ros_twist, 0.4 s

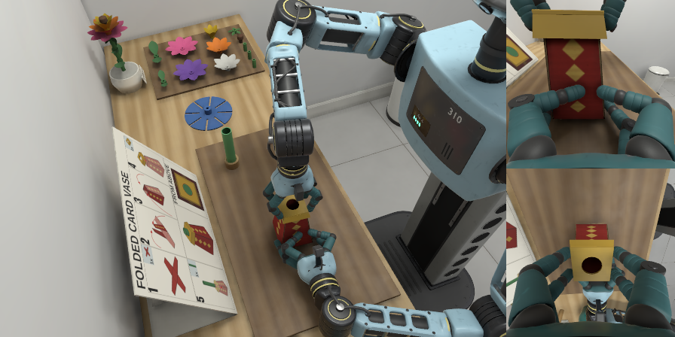R 439 -8 146, 0 0 -100, -100 8 0, 52, tips 19 -32 130, 19 36 131, -19 36 131, -19 -33 131. L 422 23 54, -10 -98 -18, -100 10 0, 12, tips 19 14 109, 19 -14 109, -19 -64 130, -19 27 135. Base. Camera 622 430 882, -14 -60 -78, -95 31 -7

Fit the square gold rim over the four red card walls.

right_twist: {linear: {x: 0.000, y: 0.000, z: -0.002}, angular: {x: 0.00, y: 0.00, z: 0.00}}
right_gripper: {position: 0.060}
right_thumb: {thumb_x: 0.000, thumb_y: -0.045, thumb_z: 0.007}
right_index: {index_x: 0.000, index_y: 0.064, index_z: 0.010}
right_middle: {middle_x: 0.000, middle_y: 0.062, middle_z: 0.009}
right_ring: {ring_x: 0.000, ring_y: -0.060, ring_z: 0.011}
left_twist: {linear: {x: 0.000, y: 0.000, z: 0.000}, angular: {x: 0.00, y: 0.00, z: 0.00}}
left_gripper: {position: 0.013}
left_thumb: {thumb_x: 0.000, thumb_y: 0.000, thumb_z: 0.000}
left_index: {index_x: 0.000, index_y: 0.000, index_z: 0.000}
left_middle: {middle_x: 0.000, middle_y: 0.000, middle_z: 0.000}
left_ring: {ring_x: 0.000, ring_y: 0.000, ring_z: 0.000}
cmd_vel: {linear: {x: 0.000, y: 0.000}, angular: {z: 0.000}}
